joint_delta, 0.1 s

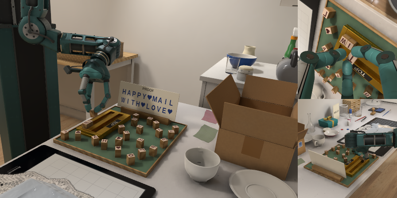R joints -47 -12 100 -64 -113 -62, 313 10 81, 32 -39 -86, -12 89 -44, 14, tips 0 -11 149, 14 8 152, -15 9 152. Torso joints 753. Base. Camera 923 -443 399, -60 72 -35, 75 65 8

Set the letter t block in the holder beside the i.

R502500492503505507486t500500500i493496496m507495496 B500500500
